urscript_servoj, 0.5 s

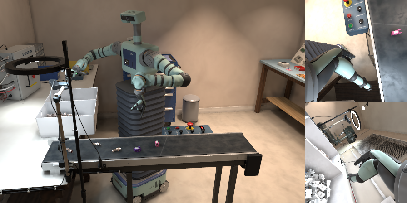R joints 33 68 -43 120 17 -24 54, 500 -180 1149, 62 26 -74, 52 57 64, 20, tips 13 17 104, 12 62 105, 5 37 62. L joints -14 75 16 120 111 -115 -114, 319 486 1093, 67 12 -73, 73 4 68, 61, tips 13 10 103, 14 -89 104, 5 -38 69. Torso joints 404. Base. Camera 1045 1649 1754, -54 -74 -39, -81 59 1
servoj([0.5685, 1.1937, -0.7578, 2.0898, 0.2993, -0.4119, 0.9499]) # right
rq_move(193) # right
set_thumb([0.013, 0.017, 0.104]) # right
set_index([0.012, 0.062, 0.105]) # right
set_middle([0.005, 0.037, 0.062]) # right
servoj([-0.2480, 1.3145, 0.2709, 2.1016, 1.9338, -2.0103, -1.9978]) # left
rq_move(61) # left
set_thumb([0.013, 0.010, 0.103]) # left
set_index([0.014, -0.089, 0.104]) # left
set_middle([0.005, -0.038, 0.069]) # left
set_torso([0.404])
set_base([0.000, 0.000, 0.0000])

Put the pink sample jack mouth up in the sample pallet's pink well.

set_thumb([0.013, 0.016, 0.104]) # right
servoj([-0.2238, 1.3376, 0.2047, 2.0755, 1.8892, -2.0336, -2.0089]) # left
rq_move(101) # left
set_thumb([0.013, -0.001, 0.104]) # left
set_index([0.013, -0.078, 0.105]) # left
set_middle([0.005, -0.037, 0.062]) # left
set_base([0.000, 0.000, 0.0003])
